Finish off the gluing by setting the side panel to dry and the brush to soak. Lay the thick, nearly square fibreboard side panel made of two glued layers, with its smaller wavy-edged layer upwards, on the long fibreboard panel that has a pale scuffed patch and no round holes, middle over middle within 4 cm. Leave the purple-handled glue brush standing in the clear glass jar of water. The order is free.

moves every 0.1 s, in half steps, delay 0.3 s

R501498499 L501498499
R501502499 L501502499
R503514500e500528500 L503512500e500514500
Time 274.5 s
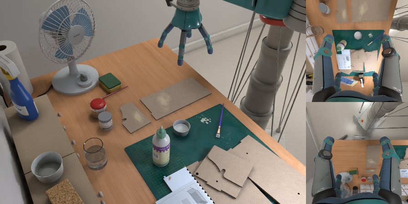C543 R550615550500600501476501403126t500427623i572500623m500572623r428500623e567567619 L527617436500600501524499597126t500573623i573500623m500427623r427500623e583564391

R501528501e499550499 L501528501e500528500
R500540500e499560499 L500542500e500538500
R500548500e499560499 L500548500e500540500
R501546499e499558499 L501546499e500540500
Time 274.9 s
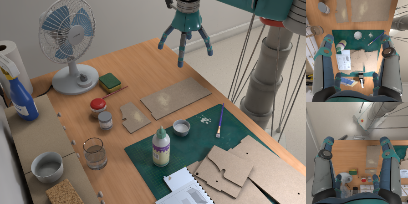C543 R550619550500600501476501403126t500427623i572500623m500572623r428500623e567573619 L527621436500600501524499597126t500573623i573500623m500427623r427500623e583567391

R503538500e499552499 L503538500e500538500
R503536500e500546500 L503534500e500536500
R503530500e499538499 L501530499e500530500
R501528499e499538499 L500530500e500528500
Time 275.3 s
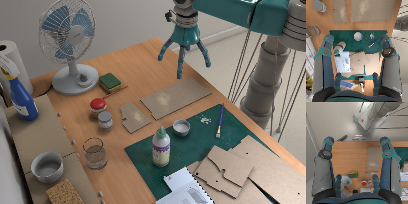C543 R549629550500600501476501403126t500427623i572500623m500572623r428500623e567585619 L527631436500600501524499597126t500573623i573500623m500427623r427500623e583576391

R501530499e499540499 L501530501e500530500
R500532500e499542499 L503530500e500530500
R501526501e499536499 L501526499e501526501
R503524500e497540500 L500524500e501528501
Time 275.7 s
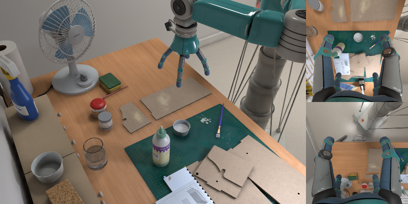C543 R550637550500600501476501403126t500427623i572500623m500572623r428500623e566594618 L527638436500600501524499597126t500573623i573500623m500427623r427500623e583582391

R503518500e497538497 L500518500e501524501
hold
R501498499
hold
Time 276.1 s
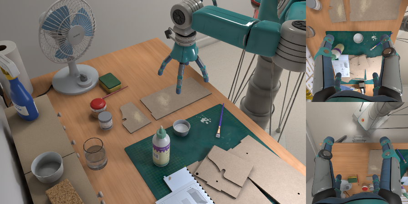C543 R550642550500600501476501403126t500427623i572500623m500572623r428500623e566602618 L526644436500600501524499597126t500573623i573500623m500427623r427500623e584588391

L503500500
hold
hold
Lt500507497i507500497m500493497r493500497
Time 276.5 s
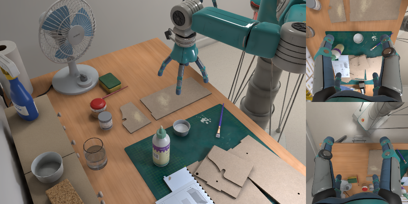C543 R550642550500600501476501403126t500427623i572500623m500572623r428500623e566602618 L526644436500600501524499597126t500573623i573500623m500427623r427500623e584588391

Lt500518490i518500490m500482490r482500490
Lt500526482i527500481m500473481r473500481
Lt500524480i525500479m500475479r475500479
Lt500515485
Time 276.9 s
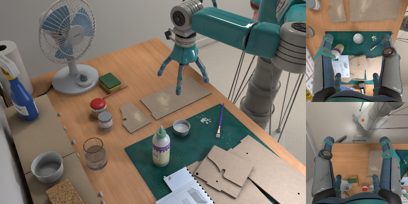C543 R550643550500600501476501403126t500427623i572500623m500572623r428500623e566603618 L527644436500600501524499597126t500581620i580500620m500420620r420500620e584588391

hold
hold
hold
L512510486500504500500t500498503i497500503m500503503r503500503
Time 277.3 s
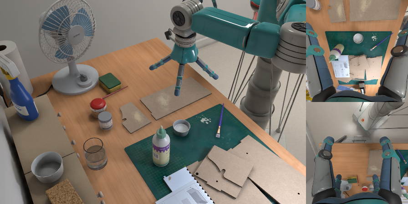C543 R550643550500600501476501403126t500427623i572500623m500572623r428500623e566603618 L527644436500600501524499597126t500604600i602500602m500398602r398500602e584588391

L523524469500508500500t500489509i489500509m500511509r511500509
L536538457501512499500t500489509i490500508m500510508r510500508
L545550446500514497500i495500503m500505503r505500503e530382538
L548556438499516499500t500503495i500500498m500500498r500500498
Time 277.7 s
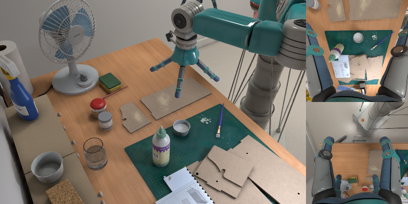C543 R549643550500600501476501403126t500427623i572500623m500572623r428500623e566603618 L529647433501600501527499596126t500599605i598500607m500402607r402500607e587581392

L550558433501516499500t500502496
L555562431501516499500t500505496i508500493m500492493r492500493
L554562432500516497500t500490506i490500506m500510506r510500506
L553562433500516497500t500498501i498500501m500502501r502500501
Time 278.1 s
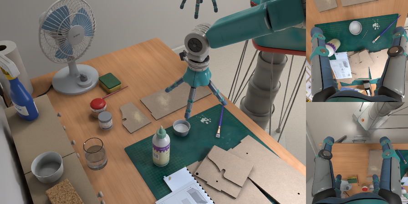C543 R549643550500600501476501403126t500427623i572500623m500572623r428500623e566602618 L539660420503600501537498593126t500593610i591500612m500409612r409500612e592562399

L553564433500516497500
L551568438500516497500
L547574442499516499500
L541578447499512499500i501500499m500499499r499500499
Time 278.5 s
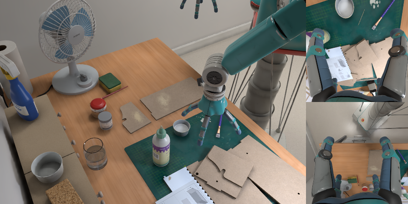C543 R550643550500600501476501403126t500427623i572500623m500572623r428500623e566603618 L551674405504600501548497588126t500590611i590500613m500410613r410500613e593563398

L535580456500510497500
L526574470501508499500
L516566482500504500500
L509550492
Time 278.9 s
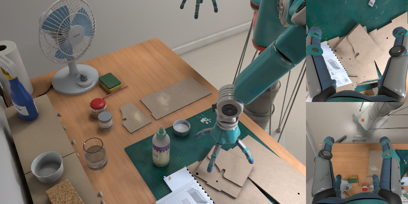C543 R550643550500600501476501403126t500427623i572500623m500572623r428500623e566603618 L559691394506600501556496583126t500592610i592500611m500408611r408500611e592574393

L503536497
L500518500
hold
hold
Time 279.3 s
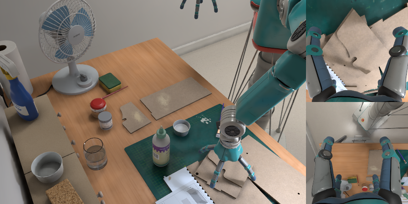C543 R550643550500600501476501403126t500427623i572500623m500572623r428500623e566602618 L562703392506600501558496581126t500592610i592500611m500408611r408500611e592585389

hold
hold
hold
L501494499
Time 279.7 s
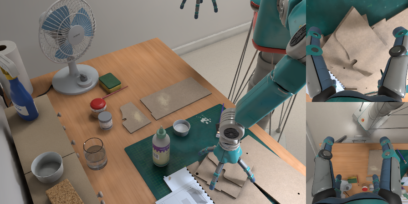C543 R550643550500600501476501403126t500427623i572500623m500572623r428500623e566602618 L561704392506600501558496582126t500592610i592500611m500408611r408500611e592586389

hold
hold
hold
L500500500t500499501i499500501m500501501r501500501
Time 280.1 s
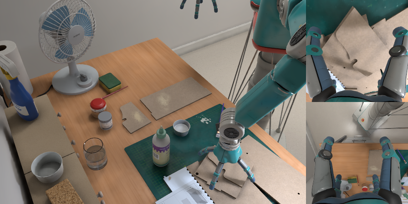C543 R550643550500600501476501403126t500427623i572500623m500572623r428500623e566602618 L561703392506600501558496582126t500592610i592500611m500408611r408500611e592586389

L499502499t500494504i490500506m500510506r510500506
L496502498t500497502i497500502m500503502r503500502
L496504498500498500500t500494504i492500505m500508505r508500505
L497506497t500486508i480500509m500520509r520500509
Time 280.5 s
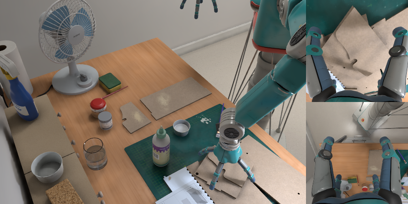C543 R550643550500600501476501403126t500427623i572500623m500572623r428500623e566603618 L561704391506600501558496582126t500590612i590500612m500410612r410500612e592586389

L499506499t500500501i501500499m500499499r499500499
L500506500
L501510499t500507496i511500494r489500494
L501510499i505500497r495500497
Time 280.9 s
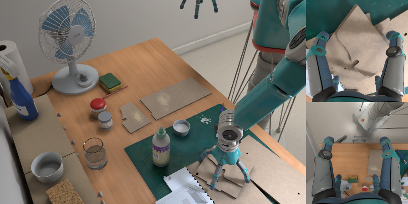C543 R550643550500600501476501403126t500427623i572500623m500572623r428500623e566602618 L560705391506600501557496582126t500580618i578500619m500423619r422500619e592588389

L501510501m500498499
L500508500
L501508499
L501508499
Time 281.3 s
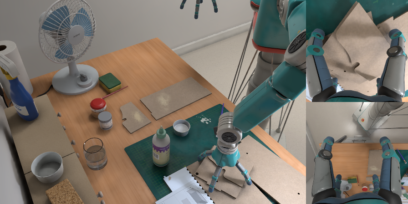C543 R550643550500600501476501403126t500427623i572500623m500572623r428500623e566603618 L560708391506600501557496582126t500587614i588500613m500413614r412500613e592591388

L503510500
L503496500
hold
hold
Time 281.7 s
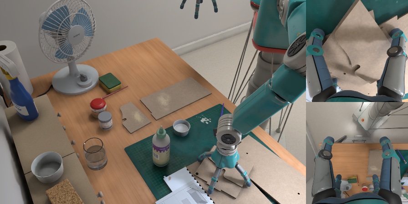C543 R550642550500600501476500403126t500427623i572500623m500572623r428500623e566602618 L560709391506600501557496582126t500589613i588500613m500412613r412500613e592593388

hold
L500498500
Lm500501501
Lt500491506i493500506m500508506r507500506
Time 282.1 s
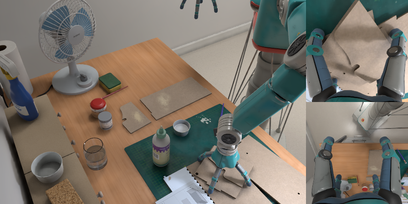C543 R550643550500600501476501403126t500427623i572500623m500572623r428500623e566603618 L560709391506600501557496582126t500588614i588500613m500412613r412500613e592592388

L501496501t500487508i488500508m500512508r512500508
Lt500487508i490500506m500513508r513500508
L501500499t500498501i496500502m500504502r503500501
L503502497t500497501i492500503m500505502r504500501
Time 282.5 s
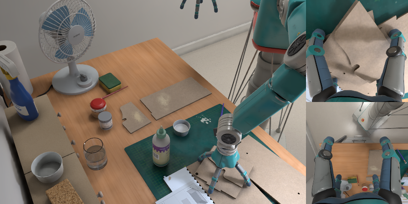C543 R550643550500600501476501403126t500427623i572500623m500572623r428500623e566602618 L560708391506600501557496582126t500584617i585500616m500415616r417500617e592591388

L503502497499498501500
Lt500492504i488500506m500510505r509500504
Lt500491504i487500506m500511505r510500505
Lt500490504i486500506m500512505r512500505
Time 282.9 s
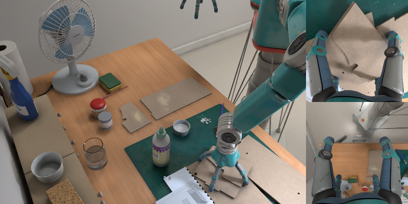C543 R550643550500600501476501403126t500427623i572500623m500572623r428500623e566603618 L560708391505600501557496582126t500583617i583500617m500419618r420500618e592591388

Lt500490504i485500506m500512505r512500505
hold
hold
L501498499
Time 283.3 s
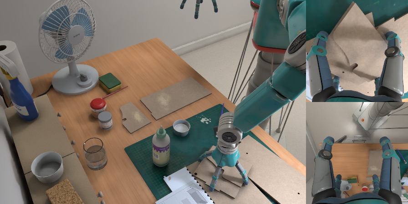C543 R550643550500600501476501403126t500427623i572500623m500572623r428500623e566603618 L560708391505600501557497582126t500581618i582500618m500421619r421500619e592591388

L500496500
L500492500
L500486500500500500500
L500480500
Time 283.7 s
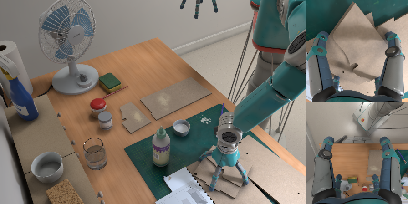C543 R550643550500600501476501403126t500427623i572500623m500572623r428500623e566603618 L560708392505600501557496582126t500580618i581500618m500421619r421500619e592590388

L500476500
L500474500
L501474499
L503482500
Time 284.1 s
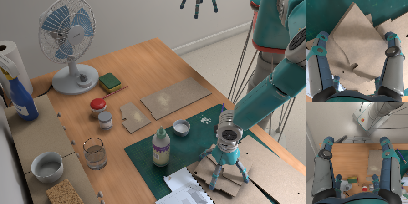C543 R550643550500600501476501403126t500427623i572500623m500572623r428500623e566602618 L560704392505600501557496582126t500580618i581500618m500421619r421500619e592587389

hold
hold
hold
L498488507
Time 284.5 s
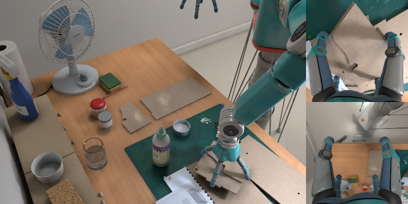C543 R550643550500600501476501403126t500427623i572500623m500572623r428500623e566602618 L560701392505600501556497582126t500580618i581500618m500421619r421500619e592584390

L497478514t500492504r513499505
L497470525500502500500
L498468535
L500470552500504500500
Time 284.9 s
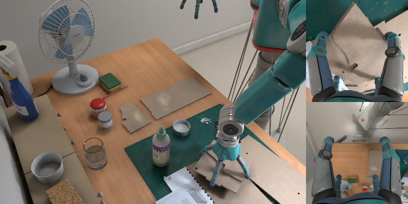C543 R550643550500600501476501403126t500427623i572500623m500572623r428500623e566602618 L560699393505600501556496582126t500580618i581500618m500421619r421500619e592582390

L505476564500506500500
L510486571499508501500
L512492574500508503500
L515496574501508501500
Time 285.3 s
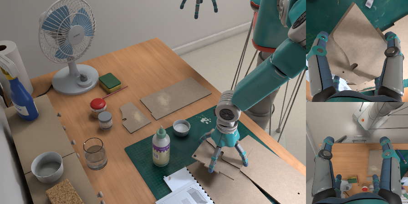C543 R550643550500600501476501403126t500427623i572500623m500572623r428500623e566602618 L560694404505600500559497581126t500580618i581500618m500421619r421500619e592577392

L515498574500508500500
L514498575500508500500
L511498575501508501500
L504498574500510503500
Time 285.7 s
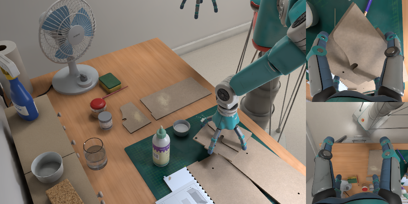C543 R550643550500600501476501403126t500427623i572500623m500572623r428500623e566602618 L563693420505600499564497577126t500580618i581500618m500421619r421500619e591580391

L494496572499510501500
L484498570500508500500
L477498572500508500500
L477498572500510500500
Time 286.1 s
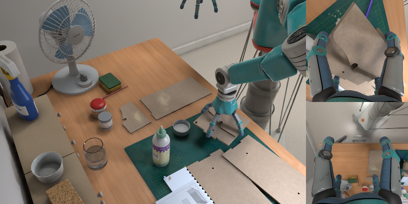C543 R550643550500600501476501403126t500427623i572500623m500572623r428500623e566602618 L563693436503600499570499572126t500580618i581500618m500421619r421500619e589592389

L480500572500510500500
L477500569499508501500
L472500566500508503500
L459500558501508501500t500493503i486499506r513499505
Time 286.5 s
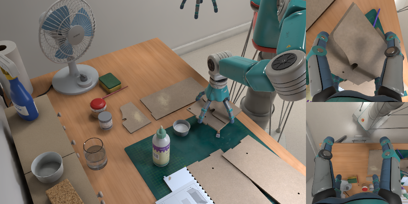C543 R550643550500600501476501403126t500427623i572500623m500572623r428500623e566602618 L558693451503600498575499567126t500580618i581500618m500421619r421500619e583611391

L449500551500508500500
L444500545500508500500i486499506r513499505
L441500542499508501500i486499506m499511504r513499505
L440502541499508501500i486499506m499511504r513499505
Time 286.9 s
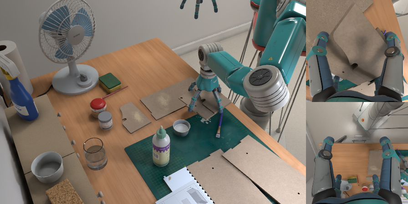C543 R550643550500600501476501403126t500427623i572500623m500572623r428500623e566602618 L550694464502600498579500562126t500580618i581500618m500421619r421500619e573625399

L441502542501508501500i486499506m499511504r513499505
L442508541501506501500i486499506r513499505
L445516541500506500500i486499506r513499505
L455522537499506501500i485499506r513499505
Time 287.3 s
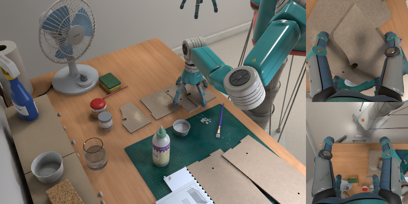C543 R549643550500600501476501403126t500427623i572500623m500572623r428500623e566602618 L536695473501600497582501557126t500580618i581500618m500421619r421500619e564632409

L467528532i485499506r513499505
L478530526501502501500i485499506r513499505
L487528521i486499506r513499505
L494524514i486499506r513499505
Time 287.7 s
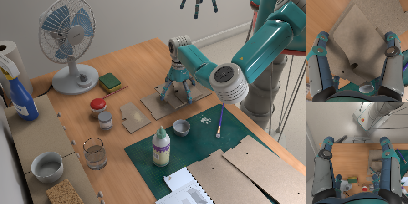C543 R549643550500600501476501403126t500427623i572500623m500572623r428500623e566602618 L526700481500600496584502554126t500580618i581500618m500421619r421500619e557637419

L497518508i486499506r513499505
Li485499506r513498505
L500500500i485499506r513498505
Li485499506r513498505
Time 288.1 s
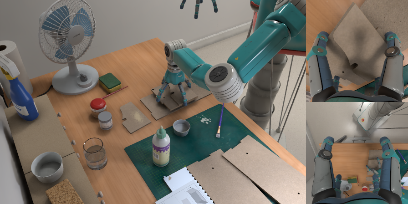C543 R549643550500600501476501403126t500427623i572500623m500572623r428500623e566602618 L524706485500600497585501553126t500580618i581500618m500421619r421500619e556640423

Li485498506m499511504r513498505
L503496500i485498506m499511504r513498505
L503498500i485498506m499511505r513498505
L501502499i485498506m499511505r513498505
L501504499i485498506m499511505r513498505
L503506500i485498506m499511504r513498505
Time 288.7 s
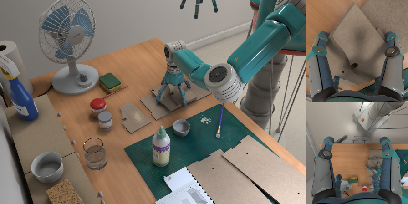C543 R549643550500600501476501403126t500427623i572500623m500572623r428500623e566603618 L523707485500600497585502553126t500580618i581500618m500421619r421500619e556640423

L503508500i485498506m499511504r513498505
L501508499i485498506m499511504r513498505
L503496500i485498506m499511504r513498505
L503494500i486499506m499510504r513498505
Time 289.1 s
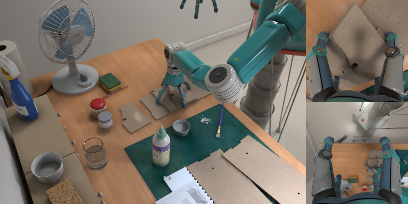C543 R550643550500600501476501403126t500427623i572500623m500572623r428500623e566602618 L523708485500600497585501553126t500581618i581500618m500421619r421500619e556641423

Li485498506m499511504r513498505
Li485499506m499511504r513498505
Li485499506m499511504r513498505
Li485499506m499511504r513498505
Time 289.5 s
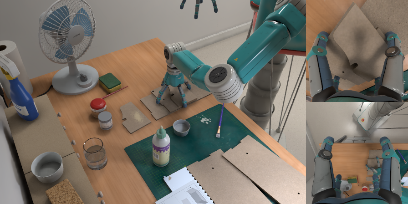C543 R549643550500600501476501403126t500427623i572500623m500572623r428500623e566603618 L523708485500600497585501553126t500581618i581500618m500421619r421500619e556641423

Lt500496502i493499504m499505503r507499503
Lt500499500i500500501m500500501r500500501
L500494500t500502499i501500499m500499499r498500499
L500492500t500503498i502500498m500498498r497500498
L501488499t500504497i504500497m500496497r496500497
L503482500t500508494i509500494m500491494r491500494
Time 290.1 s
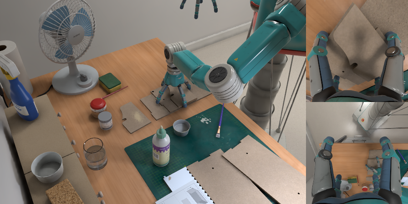C543 R550643550500600501476501403126t500427623i572500623m500572623r428500623e566602618 L523708485500600497585501553126t500581618i582500618m500420619r420500619e556641423

L503474500t500508494m500491494r491500494
L500464500m500493495r493500495
L500466500i503500498m500495497r496500497
hold
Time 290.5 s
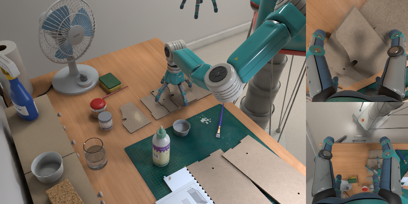C543 R550643550500600501476501403126t500427623i572500623m500572623r428500623e566603618 L524705485500600497585501553126t500589612i589500613m500413614r412500614e556639423

hold
hold
L516486493t500496503i497500502m500504503r503500502
L534474484t500489509i489500508m500512508r511500508
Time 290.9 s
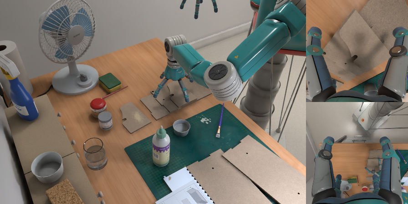C543 R550643550500600501476501403126t500427623i572500623m500572623r428500623e566603618 L523701485500600497585502553126t500592610i592500611m500408611r409500611e555637422

L554468473500502500500t500489508i489500507
L572470465t500488508m500510507r510500507
L583476460500502500500t500488506i488500507m500512507r514500507
L589486457501504501500t500490504i488500506m500513505r515500505
